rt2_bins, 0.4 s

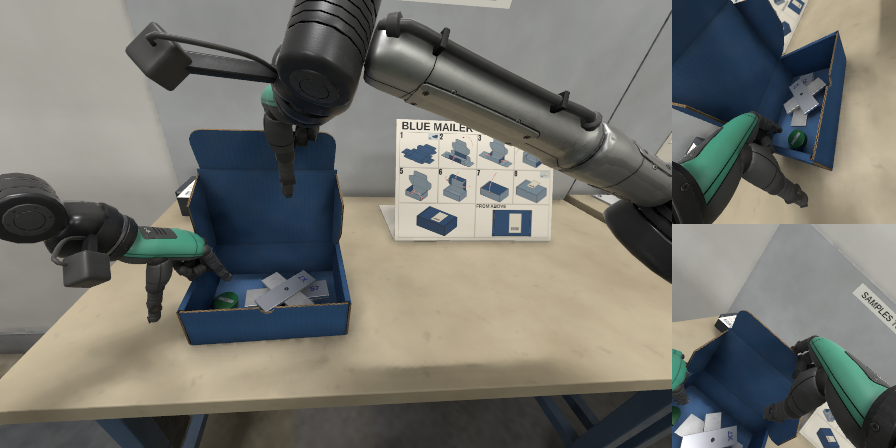R 582 -5 256, 39 5 -92, 91 14 39, 57, tips 15 -1 125, 14 100 124, 6 43 74, -10 40 66, -21 39 59. L 545 143 56, 4 -1 -100, -62 78 -3, 70, tips 15 12 123, 15 -101 125, 6 -44 74, -10 -41 66, -21 -39 59. Base. Camera 219 -16 380, 83 -16 -53, -16 -99 5

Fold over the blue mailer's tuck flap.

0 146 130 99 136 80 129 129 128 128 128 129 126 129 128 128 128 128 128 128 128 128 128 128 128 128 128 128 128 67 128 128 128 128 128 128 128 129 127 128 128 128 128 128 128 128 128 128
